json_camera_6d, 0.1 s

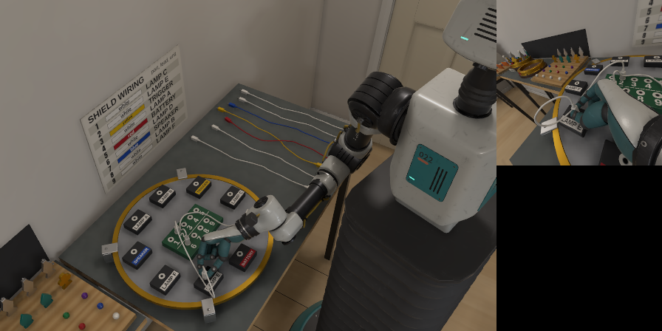R -108 274 1212, -31 95 -5, -93 -29 21, 0, tips 19 38 124, 16 58 126, 7 45 63, -10 43 56, -22 42 51. Base. Camera 1142, 0 -69 -72
{"arm": {"position": [-0.108, 0.274, 1.212], "rotation": [-0.185, -0.111, -0.976, -0.933, -0.291, 0.210], "gripper": 0.000, "thumb": [0.019, 0.038, 0.124], "index": [0.016, 0.058, 0.126], "middle": [0.007, 0.045, 0.063], "ring": [-0.010, 0.043, 0.056], "little": [-0.022, 0.042, 0.051]}, "base": [0.000, 0.000, 0.000]}

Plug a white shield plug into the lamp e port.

{"arm": {"position": [-0.105, 0.278, 1.217], "rotation": [-0.195, -0.104, -0.975, -0.933, -0.289, 0.217], "gripper": 0.000, "thumb": [0.018, 0.063, 0.113], "index": [0.021, 0.032, 0.114], "middle": [0.007, 0.045, 0.063], "ring": [-0.010, 0.043, 0.056], "little": [-0.021, 0.041, 0.051]}, "base": [0.000, 0.000, 0.000]}
